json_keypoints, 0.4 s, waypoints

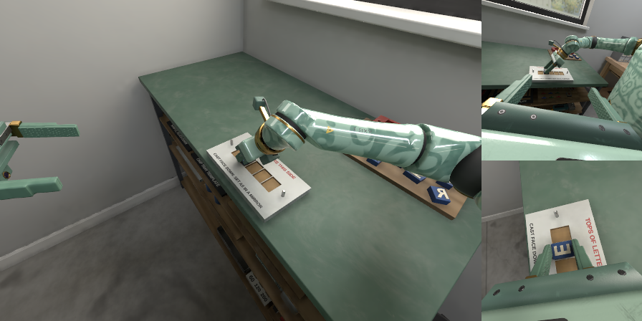R 573 -20 44, 49 34 -80, 57 -82 0, 39. L 399 275 214, 29 -93 -21, -95 -30 -2, 110. Base. Camera 172 0 433, 69 0 -72, -1 -100 0
{"right": {"points": [514.3, -61.0, 140.2, 556.0, 3.9, 43.7, 589.6, -44.7, 43.7]}, "left": {"points": [363.9, 386.5, 238.3, 337.1, 255.2, 212.3, 461.2, 293.8, 214.8]}, "base": [0.0, 0.0, 0.000]}

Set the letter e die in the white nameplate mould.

{"right": {"points": [514.3, -60.9, 134.4, 557.4, 1.9, 37.8, 588.2, -42.5, 37.8]}, "left": {"points": [363.8, 386.4, 238.3, 337.1, 255.1, 212.3, 461.2, 293.7, 214.8]}, "base": [0.0, -0.1, 0.000]}
